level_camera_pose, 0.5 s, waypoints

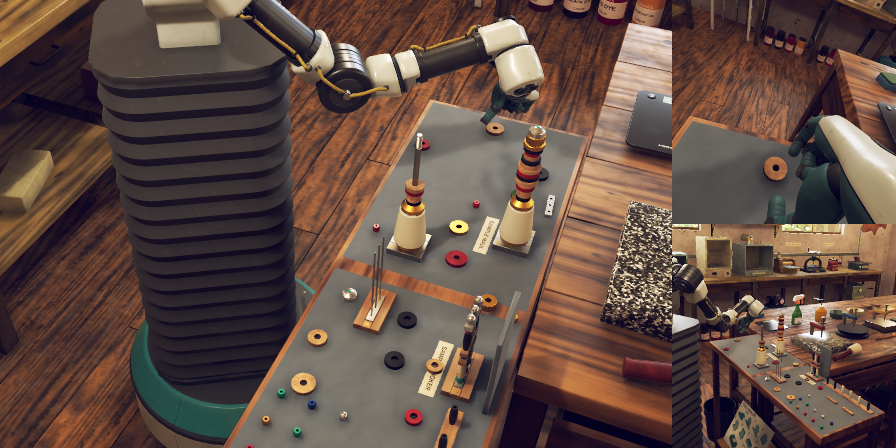R 328 967 1393, -26 95 18, 56 -1 83, 29, tips 16 17 107, 16 78 108, 7 43 74, -10 40 66, -21 39 59. Base. Camera 1895, 1 67 74, 100 -1 0
R582742598474595518556499583029t500500500i500500500m500500500r500500500l500500500 B500500500

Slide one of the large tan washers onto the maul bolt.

R586753606474595519559500581029r500501499
